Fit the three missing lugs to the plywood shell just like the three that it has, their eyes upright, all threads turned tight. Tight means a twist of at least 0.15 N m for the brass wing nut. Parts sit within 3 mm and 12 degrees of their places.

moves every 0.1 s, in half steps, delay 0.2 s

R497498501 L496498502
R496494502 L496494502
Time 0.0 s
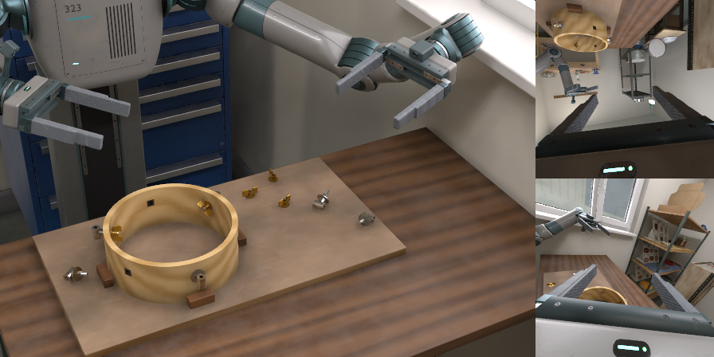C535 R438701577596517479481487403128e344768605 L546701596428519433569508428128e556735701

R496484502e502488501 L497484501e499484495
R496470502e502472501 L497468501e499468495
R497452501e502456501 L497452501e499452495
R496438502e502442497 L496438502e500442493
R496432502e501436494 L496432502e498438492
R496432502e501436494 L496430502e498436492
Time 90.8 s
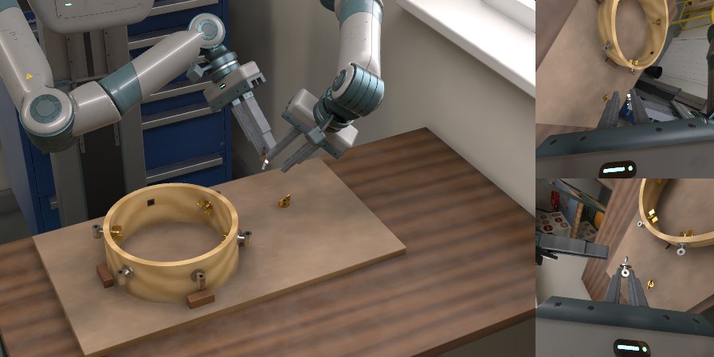C535 R504743618548574452438567540015e401717610 L508735601455583533421446529036e540666664

R452556548484476526500 L508496467446556477500e516462519
R448558548484476526500e494486487 L500512481450558474500e521472527
R444556543484474526500e494472480 L495526501455560470472
R437554539484474526500e492474479 L491532518457560467500
R432552536486474527500e485484482 L490532529461560464500
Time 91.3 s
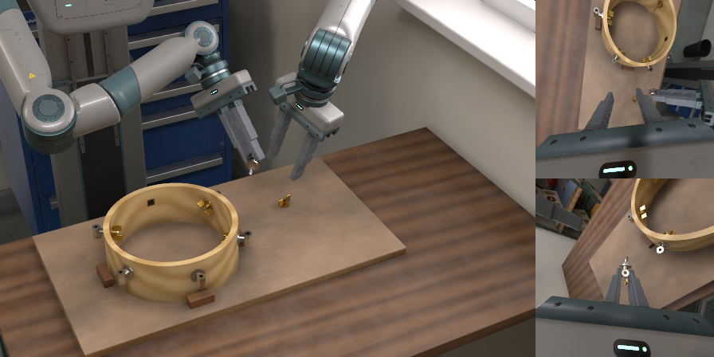C535 R495754627544576451422559521015e400716608 L510735596481597513436478573051e545659669

R427548531486474527500e489474479 L491530534463560464500
R423544526486476527500e491464476 L489528538467560461500
R419542521486474527500e490466478 L489528538472562457500
R417538517486474527500e483476478 L491528539474560454500
R413534513488474528500e480478479 L491528539478560452500
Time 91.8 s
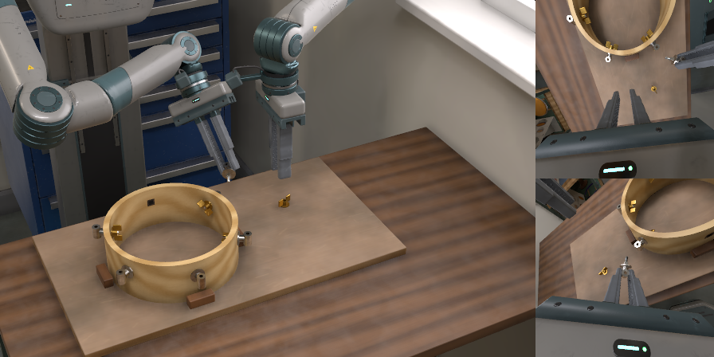C535 R481764633539578450411545500015e398710604 L509742602508599490472512595024e550656677

R411526507488474528500e481468474 L491528539482558449528
R408520501488474528500e479464473 L491528539484556446500
R409514496488474528500e475462471 L491528539488554443500
R408510489488474528500e479446469 L491528539490552440500
R409504484489474526500e483428466 L492528540493550438500
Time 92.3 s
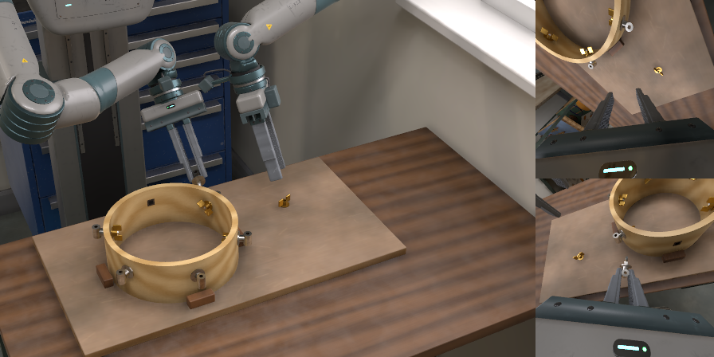C535 R463770634533580450406526479015e394705599 L508749610534588468520527594052e549657676

R410498478488474528500e480426464 L492528540496548434500
R414492471491476527500e470432465 L494532545498544433500
R421486461491476527500e460436466 L492540551501540433500
R432484458492480521500e454440468 L490554566501532444500
R440488464 L491574581501520463500
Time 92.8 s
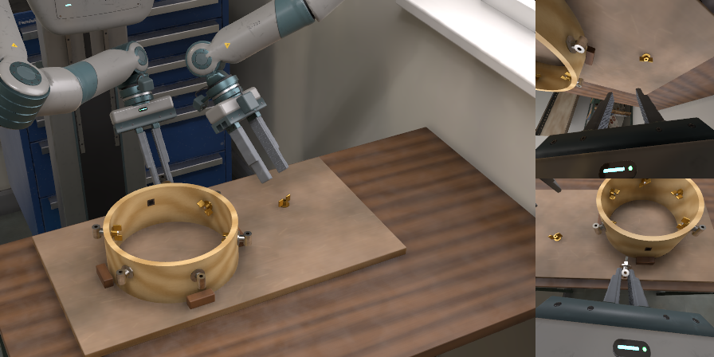C535 R446770629528581449408507460015e389691592 L507755618556566450559510580052e539664662

R455492477498494508500 L493578585
R470496489 L496568575
L498544553
R492500502
L500508512
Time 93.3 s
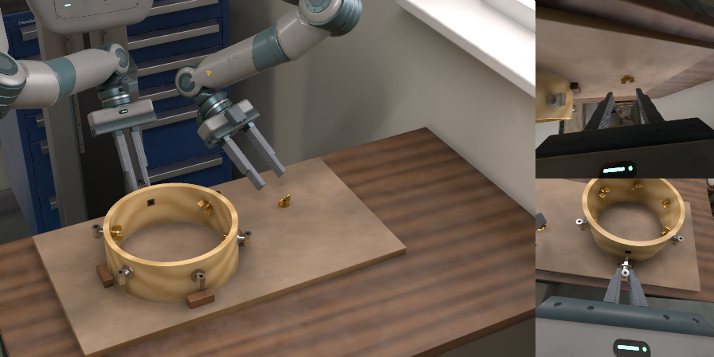C535 R437769624526582449411500455015e382686588 L506769633561557445567500574052e532682658

hold
hold
hold
hold
hold
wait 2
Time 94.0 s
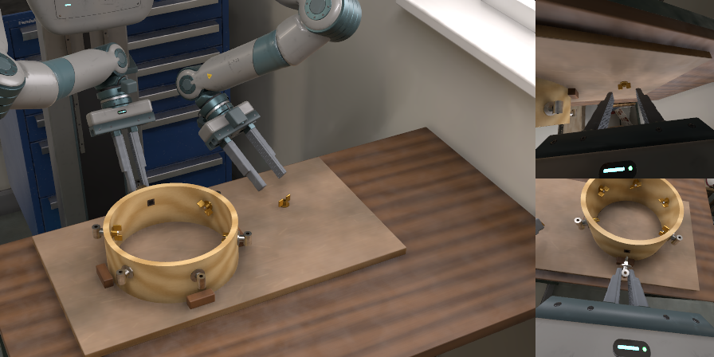C535 R437769624525582449411500455015e382686589 L506770634561557446567500575052e532683658

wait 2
R503494495501502498500 L512512491500510500500e525502524
R507492488503502499500 L526524481500520500500e546500544
R511492481 L535532472500520500500e557510560
R512494479 L531530472500516500500e551516559
R511496478 L522522476e536518545
R508498479 L513514482e526516534
R506498483
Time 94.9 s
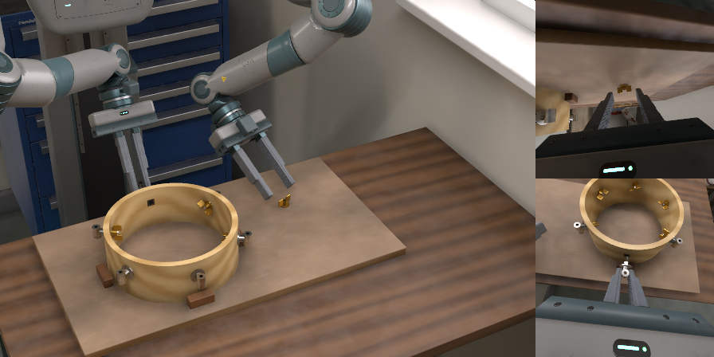C535 R439768621525583450410500456015e380684587 L511775630556558440573500568052e541686668

R505498484 L501502498499500502496
R505498489
R503498490
hold
hold
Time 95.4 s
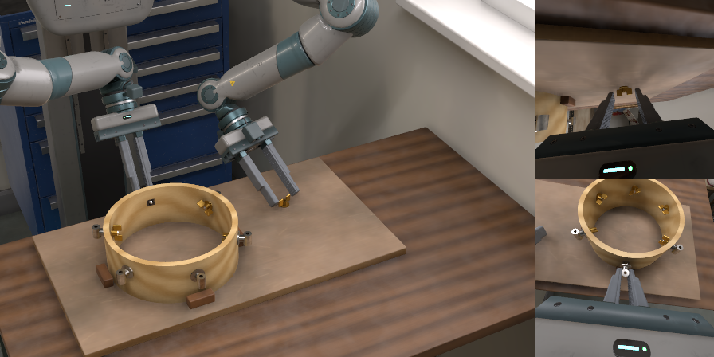C535 R441768617525583450410500456015e379682587 L513777628555558440574500567048e543687670

hold
L497498501498500499460
L497498501498500499460
L497498501501500498460
L499498502501500498490
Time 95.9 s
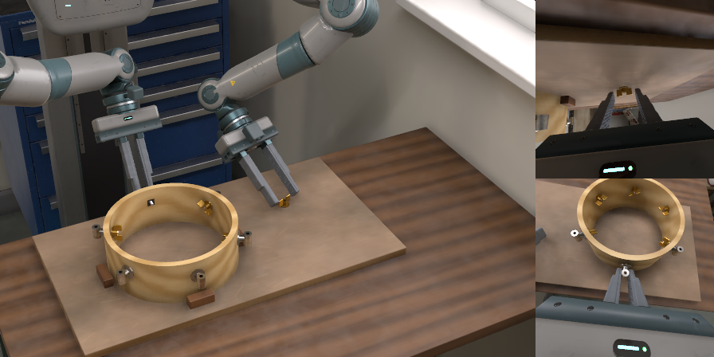C535 R441768617525583450410500456015e378682587 L513777628555558439574501567035e543687670

L499498502500500500490
L499498502500500500490
hold
hold
hold
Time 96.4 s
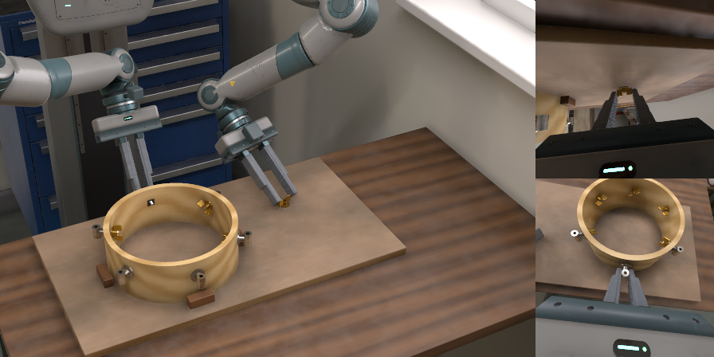C535 R441768617525583450410500456015e378682587 L513777628555558439574500567035e543687670

hold
R499498497 L496486500e506500509
R500498496 L488470497e506494506
R502498492 L463442487503500502500e496476488
R501498494 L437420476510500503500e479454461
R501498494 L418412466528498512500
L408416463547498519500
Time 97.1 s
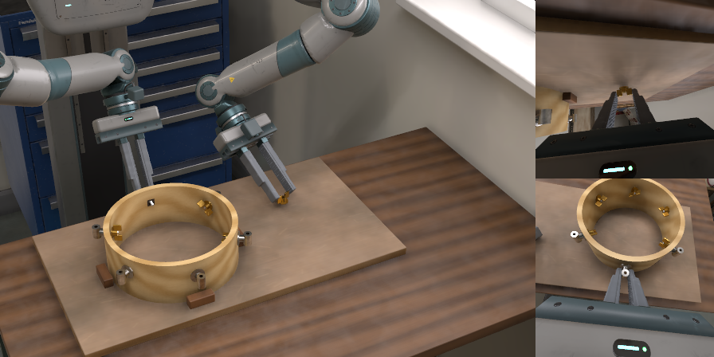C535 R442768616525583450410500456015e378682586 L510772627555558440574500567035e542684669

L407424460560498525500
R500498496 L405428461567498529500
L401436459567498532500
L396442456569498533500
L392454451568498534500
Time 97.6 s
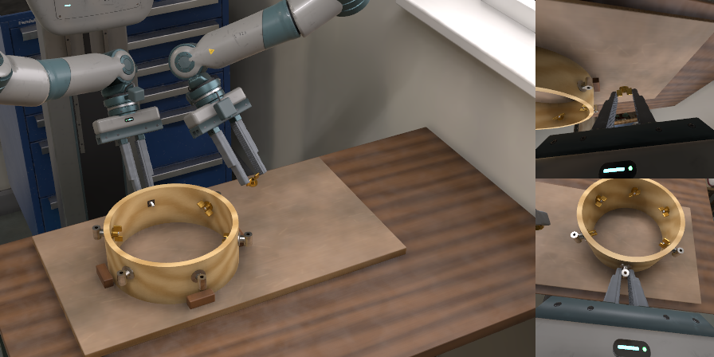C535 R442768615525583450410500456015e378682586 L493756619546582465574487566035e535664659

L390468447568498534500
L390492442567498536500
L393514445567498536500
L406536450562498533500
L419548456556500532500
